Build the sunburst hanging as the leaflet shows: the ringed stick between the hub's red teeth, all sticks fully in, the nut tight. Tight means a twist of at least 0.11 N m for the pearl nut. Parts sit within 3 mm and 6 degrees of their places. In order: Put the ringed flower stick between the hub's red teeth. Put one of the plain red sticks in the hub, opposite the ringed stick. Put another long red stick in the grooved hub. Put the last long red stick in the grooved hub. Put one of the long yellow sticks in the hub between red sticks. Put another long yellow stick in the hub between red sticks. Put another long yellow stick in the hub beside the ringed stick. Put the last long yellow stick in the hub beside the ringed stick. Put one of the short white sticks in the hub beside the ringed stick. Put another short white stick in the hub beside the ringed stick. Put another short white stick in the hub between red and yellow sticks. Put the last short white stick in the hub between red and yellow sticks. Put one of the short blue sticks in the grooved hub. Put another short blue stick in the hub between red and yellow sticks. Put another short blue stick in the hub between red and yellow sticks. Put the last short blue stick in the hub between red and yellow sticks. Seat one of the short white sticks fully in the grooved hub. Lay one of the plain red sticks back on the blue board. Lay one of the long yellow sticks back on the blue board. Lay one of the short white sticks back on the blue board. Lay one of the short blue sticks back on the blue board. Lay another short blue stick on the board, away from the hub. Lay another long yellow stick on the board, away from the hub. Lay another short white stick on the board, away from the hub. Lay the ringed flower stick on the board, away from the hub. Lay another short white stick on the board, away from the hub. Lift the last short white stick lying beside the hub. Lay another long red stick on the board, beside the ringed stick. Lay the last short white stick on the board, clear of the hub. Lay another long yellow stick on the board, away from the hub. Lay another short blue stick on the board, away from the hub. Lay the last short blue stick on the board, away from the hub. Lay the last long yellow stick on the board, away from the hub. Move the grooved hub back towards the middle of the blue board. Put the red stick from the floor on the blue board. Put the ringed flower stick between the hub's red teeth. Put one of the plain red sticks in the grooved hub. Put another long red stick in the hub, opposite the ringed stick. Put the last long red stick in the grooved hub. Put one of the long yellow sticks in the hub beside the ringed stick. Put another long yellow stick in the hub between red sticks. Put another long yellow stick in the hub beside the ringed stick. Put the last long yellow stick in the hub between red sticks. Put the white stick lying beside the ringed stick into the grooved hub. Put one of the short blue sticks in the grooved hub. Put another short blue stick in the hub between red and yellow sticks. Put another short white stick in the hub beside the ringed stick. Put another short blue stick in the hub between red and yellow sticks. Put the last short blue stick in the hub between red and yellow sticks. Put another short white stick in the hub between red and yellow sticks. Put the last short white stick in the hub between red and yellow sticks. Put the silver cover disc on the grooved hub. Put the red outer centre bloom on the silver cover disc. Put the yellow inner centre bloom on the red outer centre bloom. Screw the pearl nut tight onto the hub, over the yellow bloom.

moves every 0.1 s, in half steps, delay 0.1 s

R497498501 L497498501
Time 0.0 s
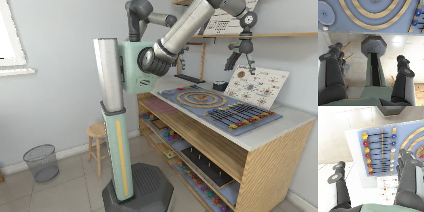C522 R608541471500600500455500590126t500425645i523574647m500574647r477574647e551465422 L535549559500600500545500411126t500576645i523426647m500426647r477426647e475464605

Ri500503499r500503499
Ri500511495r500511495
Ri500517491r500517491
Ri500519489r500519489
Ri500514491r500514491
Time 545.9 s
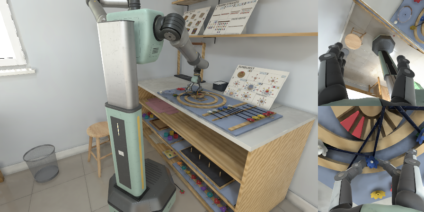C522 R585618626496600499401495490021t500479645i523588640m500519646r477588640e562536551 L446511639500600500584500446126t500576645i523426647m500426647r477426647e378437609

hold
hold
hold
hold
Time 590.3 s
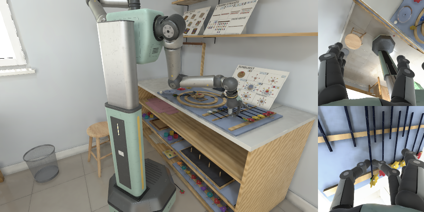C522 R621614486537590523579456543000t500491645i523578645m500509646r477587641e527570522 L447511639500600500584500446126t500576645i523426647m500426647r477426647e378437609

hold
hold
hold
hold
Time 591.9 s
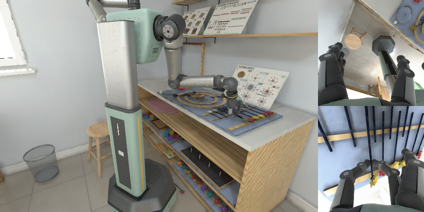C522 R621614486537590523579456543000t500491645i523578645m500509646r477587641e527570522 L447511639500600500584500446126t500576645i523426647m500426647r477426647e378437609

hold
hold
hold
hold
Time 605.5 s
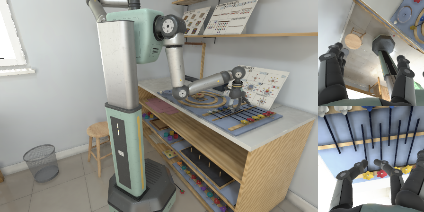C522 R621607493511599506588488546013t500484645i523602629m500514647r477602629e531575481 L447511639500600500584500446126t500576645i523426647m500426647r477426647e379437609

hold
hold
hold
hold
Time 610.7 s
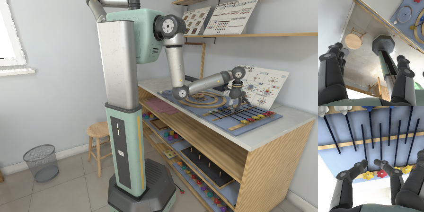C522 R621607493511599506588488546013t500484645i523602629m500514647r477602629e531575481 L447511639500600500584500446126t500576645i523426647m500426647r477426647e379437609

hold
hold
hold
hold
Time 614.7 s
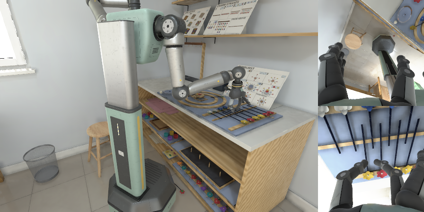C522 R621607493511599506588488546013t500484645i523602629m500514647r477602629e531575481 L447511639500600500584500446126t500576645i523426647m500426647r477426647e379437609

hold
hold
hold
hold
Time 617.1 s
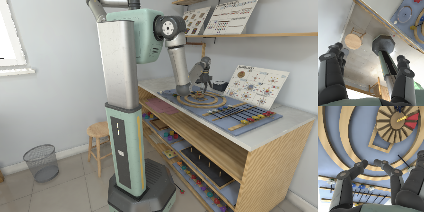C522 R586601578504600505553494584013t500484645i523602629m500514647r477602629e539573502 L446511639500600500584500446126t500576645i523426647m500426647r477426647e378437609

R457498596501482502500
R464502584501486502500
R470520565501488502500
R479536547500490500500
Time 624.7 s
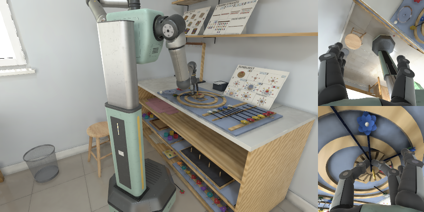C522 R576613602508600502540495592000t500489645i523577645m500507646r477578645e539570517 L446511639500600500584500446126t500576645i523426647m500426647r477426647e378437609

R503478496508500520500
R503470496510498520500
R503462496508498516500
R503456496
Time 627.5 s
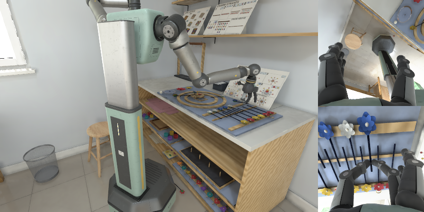C522 R654610523502599512587492549000t500490644i523577645m500508647r477578645e563563504 L447511639500600500584500446126t500576645i523426647m500426647r477426647e378437609

hold
hold
hold
hold
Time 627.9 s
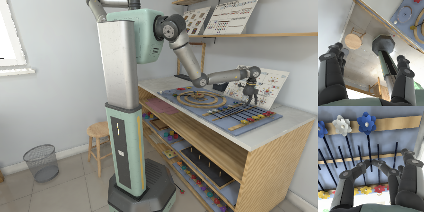C522 R654612523503599512587492549000t500490644i523577645m500508647r477578645e563564504 L447511639500600500584500446126t500576645i523426647m500426647r477426647e378437609

hold
R496498502
hold
hold
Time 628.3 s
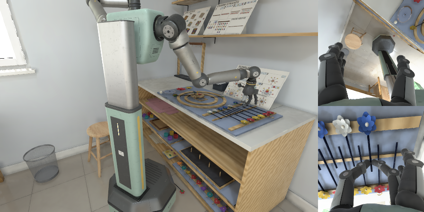C522 R654612523503599512587492549000t500490644i523577645m500508647r477578645e563564504 L447511639500600500584500446126t500576645i523426647m500426647r477426647e378437609

hold
hold
hold
hold
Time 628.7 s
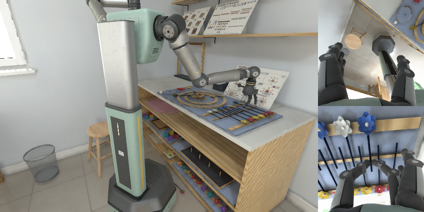C522 R654612523503599512587492549000t500490644i523577645m500508647r477578645e563564504 L447511639500600500584500446126t500576645i523426647m500426647r477426647e378437609

hold
hold
hold
hold
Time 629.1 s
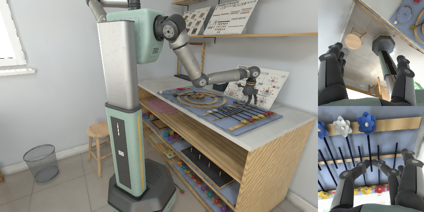C522 R654612523503599512587492549000t500490644i523577645m500508647r477578645e563564504 L447511639500600500584500446126t500576645i523426647m500426647r477426647e378437609

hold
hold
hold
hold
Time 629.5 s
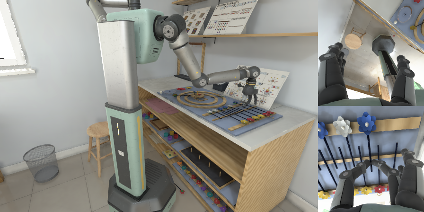C522 R654612523503599512587492549000t500490644i523577645m500508647r477578645e563564504 L447511639500600500584500446126t500576645i523426647m500426647r477426647e378437609

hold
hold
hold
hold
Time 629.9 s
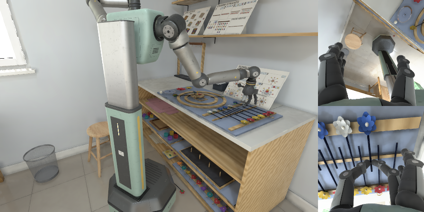C522 R654612523503599512587492549000t500490644i523577645m500508647r477578645e563564504 L447511639500600500584500446126t500576645i523426647m500426647r477426647e378437609

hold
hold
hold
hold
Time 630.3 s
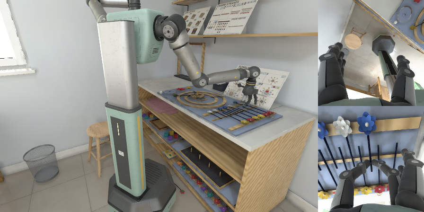C522 R654612523503599512587492549000t500490644i523577645m500508647r477578645e563564504 L447511639500600500584500446126t500576645i523426647m500426647r477426647e378437609

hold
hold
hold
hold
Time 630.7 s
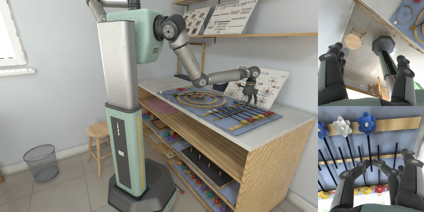C522 R654612523503599512587492549000t500490644i523577645m500508647r477578645e563564504 L447511639500600500584500446126t500576645i523426647m500426647r477426647e378437609

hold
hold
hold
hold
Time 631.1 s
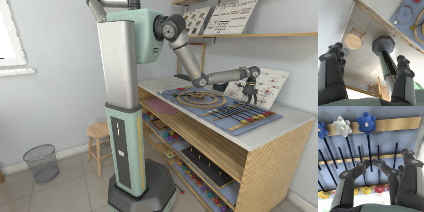C522 R654612523503599512587492549000t500490644i523577645m500508647r477578645e563564504 L447511639500600500584500446126t500576645i523426647m500426647r477426647e378437609

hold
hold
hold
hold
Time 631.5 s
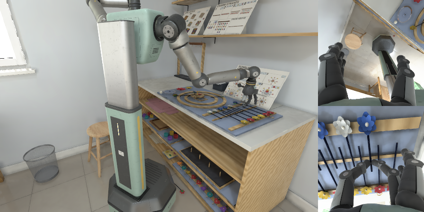C522 R654612523503599512587492549000t500490644i523577645m500508647r477578645e563564504 L447511639500600500584500446126t500576645i523426647m500426647r477426647e378437609

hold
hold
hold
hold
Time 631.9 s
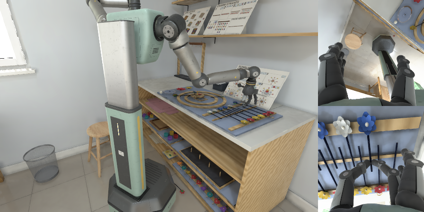C522 R654612523503599512587492549000t500490644i523577645m500508647r477578645e563564504 L447511639500600500584500446126t500576645i523426647m500426647r477426647e378437609

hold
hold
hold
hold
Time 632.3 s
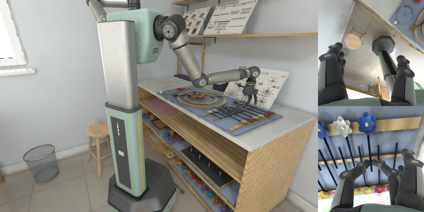C522 R654612523503599512587492549000t500490644i523577645m500508647r477578645e563564504 L447511639500600500584500446126t500576645i523426647m500426647r477426647e378437609

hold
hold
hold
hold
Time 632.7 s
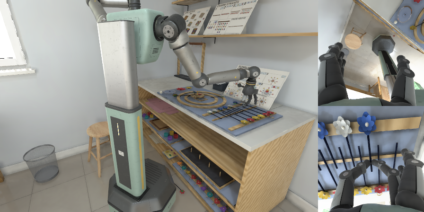C522 R654612523503599512587492549000t500490644i523577645m500508647r477578645e563564504 L447511639500600500584500446126t500576645i523426647m500426647r477426647e378437609

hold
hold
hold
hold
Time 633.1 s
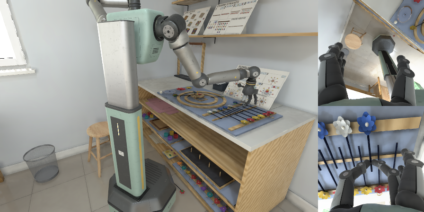C522 R654612523503599512587492549000t500490644i523577645m500508647r477578645e563564504 L447511639500600500584500446126t500576645i523426647m500426647r477426647e378437609

Rm500490496
hold
hold
hold
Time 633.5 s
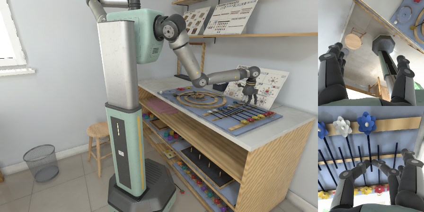C522 R654612523503599512587492549000t500490644i523577645m500508647r477578645e563564504 L447511639500600500584500446126t500576645i523426647m500426647r477426647e378437609

hold
hold
hold
hold
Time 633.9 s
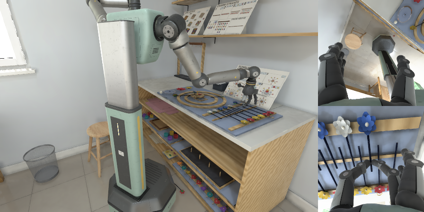C522 R654612523503599512587492549000t500490644i523577645m500508647r477578645e563564504 L447511639500600500584500446126t500576645i523426647m500426647r477426647e378437609

hold
hold
hold
hold
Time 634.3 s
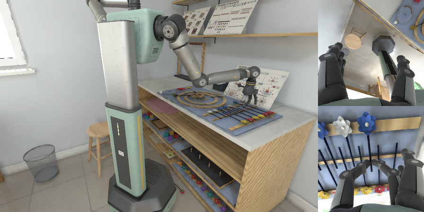C522 R654612523503599512587492549000t500490644i523577645m500508647r477578645e563564504 L447511639500600500584500446126t500576645i523426647m500426647r477426647e378437609

hold
hold
hold
hold
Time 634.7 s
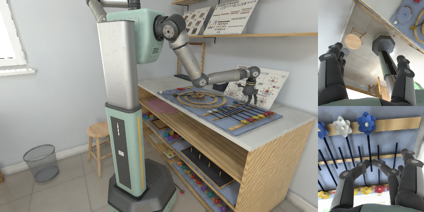C522 R654612523503599512587492549000t500490644i523577645m500508647r477578645e563564504 L447511639500600500584500446126t500576645i523426647m500426647r477426647e378437609

hold
hold
hold
R500508496506500504500
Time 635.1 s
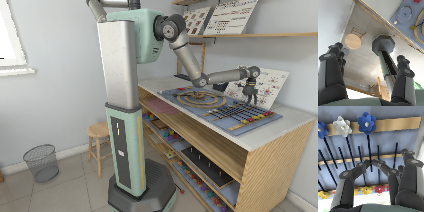C522 R654612523503599512587492549000t500490644i523577645m500508647r477578645e563564504 L447511639500600500584500446126t500576645i523426647m500426647r477426647e378437609

R500516496512502505500
R498518496509502504500
R497514499
R499508498503500501500
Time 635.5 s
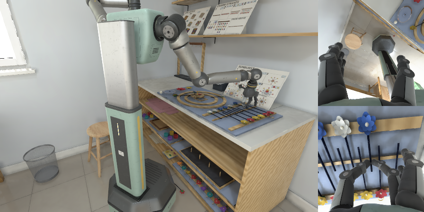C522 R654615523500598517588492547000t500490645i523577645m500508647r477578645e564563506 L447511639500600500584500446126t500576645i523426647m500426647r477426647e378437609

R499504498
hold
hold
hold
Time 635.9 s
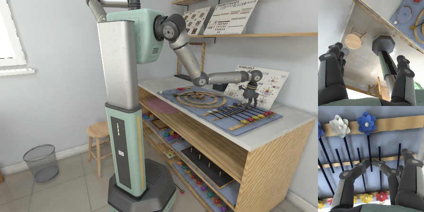C522 R654616523500598518588491548000t500490644i523577645m500508647r477578645e564563507 L447511639500600500584500446126t500576645i523426647m500426647r477426647e378437609

hold
hold
hold
hold
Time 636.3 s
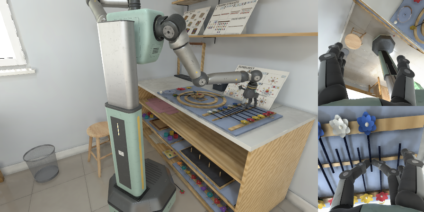C522 R654616523500598518588491547000t500490644i523577645m500508647r477578645e564563507 L447511639500600500584500446126t500576645i523426647m500426647r477426647e378437609

hold
hold
hold
hold
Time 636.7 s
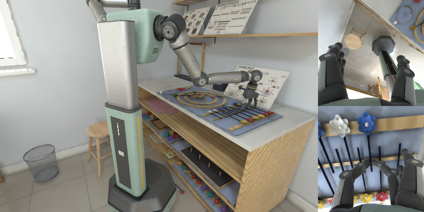C522 R654616523500598518588491547000t500490644i523577645m500508647r477578645e564563507 L447511639500600500584500446126t500576645i523426647m500426647r477426647e378437609

hold
hold
hold
R497500499
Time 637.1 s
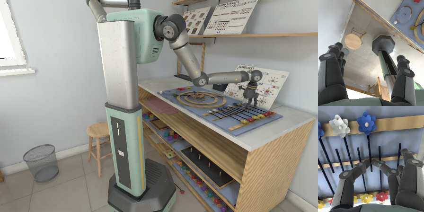C522 R654616523500598518588491547000t500490644i523577645m500508647r477578645e564563507 L447511639500600500584500446126t500576645i523426647m500426647r477426647e378437609

hold
hold
R499498498
hold
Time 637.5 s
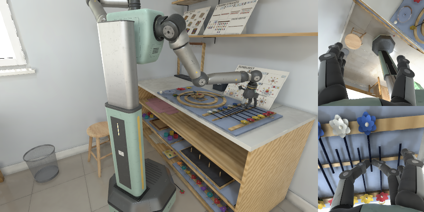C522 R654616523500598518588491547000t500490644i523577645m500508647r477578645e564563507 L447511639500600500584500446126t500576645i523426647m500426647r477426647e378437609

hold
hold
hold
hold
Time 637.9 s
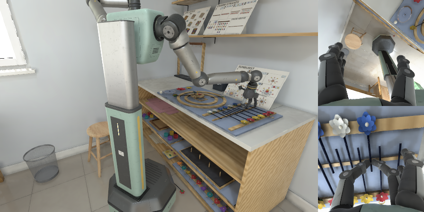C522 R654616523500598518588491547000t500490644i523577645m500508647r477578645e564563507 L447511639500600500584500446126t500576645i523426647m500426647r477426647e378437609

hold
hold
hold
hold
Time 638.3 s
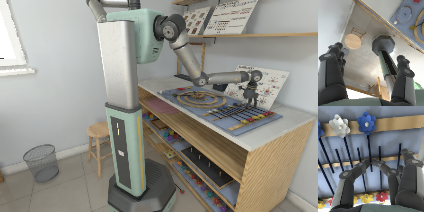C522 R654616523500598518588491547000t500490644i523577645m500508647r477578645e564563507 L447511639500600500584500446126t500576645i523426647m500426647r477426647e378437609

hold
Rt500504499m500494498
Rt500501500m500499500
Rt500499500m500501500
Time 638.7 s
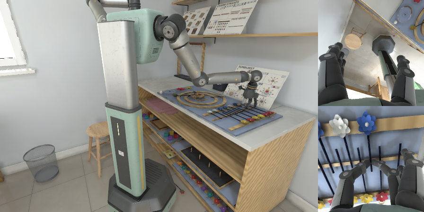C522 R654616523500598518588491547001t500490645i523577645m500508647r477578645e564563507 L447511639500600500584500446126t500576645i523426647m500426647r477426647e378437609

hold
Rt500499499m500501499
Rt500499500
Rt500495500m500504500
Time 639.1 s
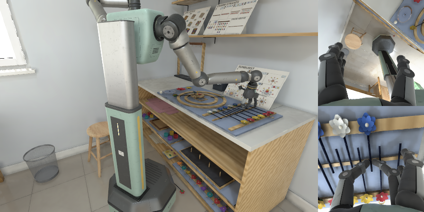C522 R654616523500598518588491547004t500488645i523577645m500510647r477578645e564563507 L447511639500600500584500446126t500576645i523426647m500426647r477426647e378437609

Rm500504500
Ri500506497m500504500r500506497
Rt500499500i500514492r500513493
R499492498i500519488r500514492
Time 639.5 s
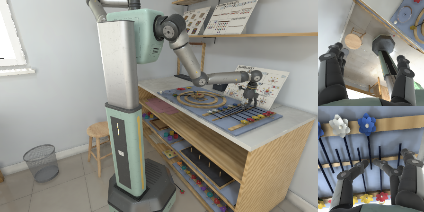C522 R654616523500598518588491547012t500484645i523580644m500514647r477580644e564563507 L447511639500600500584500446126t500576645i523426647m500426647r477426647e378437609

R499478498i500516490r500517490
R497464499i500513491r500514491
R493450504500502500500i500508494
R488444513r500505496
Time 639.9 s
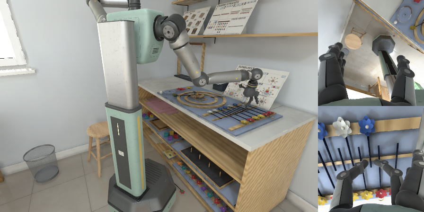C522 R653611523500598518588491547012t500484645i523599632m500514647r477599633e564563506 L447511639500600500584500446126t500576645i523426647m500426647r477426647e378437609

R475448526497506499500i500502498
R461460542497510499500
R445476560497514499500i500501499
R432488573496518500500r500501499
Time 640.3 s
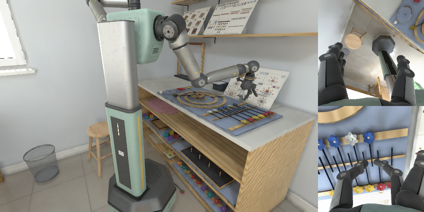C522 R647601530502599517590491542012t500484645i523602630m500514647r477602630e559566505 L447511639500600500584500446126t500576645i523426647m500426647r477426647e378437609

R420496586496520500500e465518489
R415498593496520500500
R413500594496522500500
R412500597496522502500r500502498
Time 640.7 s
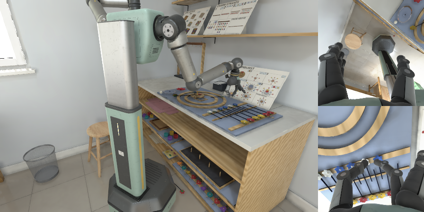C522 R630600550505599512596492528012t500484645i523602629m500514647r477601631e552569502 L447511639500600500584500446126t500576645i523426647m500426647r477426647e378437609

R414498596496522502500
R414498596496522502500
R414498596496522502500
R414498596496522502500
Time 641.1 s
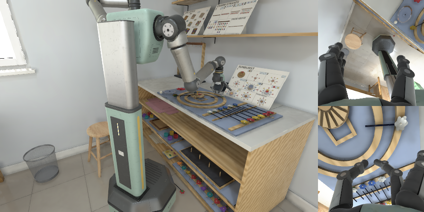C522 R608601574506600507599493509012t500484645i523602629m500514647r477601631e552569505 L447511639500600500584500446126t500576645i523426647m500426647r477426647e378437609

R414498596495522503500
R415496593495522503500
R422496585496520502500
R432498573498516501500
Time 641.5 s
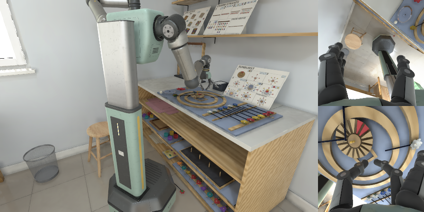C522 R592600592506600502600494495012t500484645i523602629m500514647r477601631e553566516 L447511639500600500584500446126t500576645i523426647m500426647r477426647e378437609

R446498557498514501500
R462500540498510501500
R479502524501506502500
R489516510501502502500
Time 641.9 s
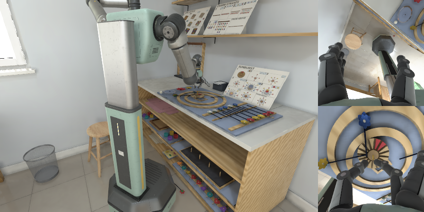C522 R581601604505600499599494485012t500484645i523602629m500514647r477601631e551563524 L446511639500600500584500446126t500576645i523426647m500426647r477426647e378437609

R496546502
R498560496
R500536496
hold
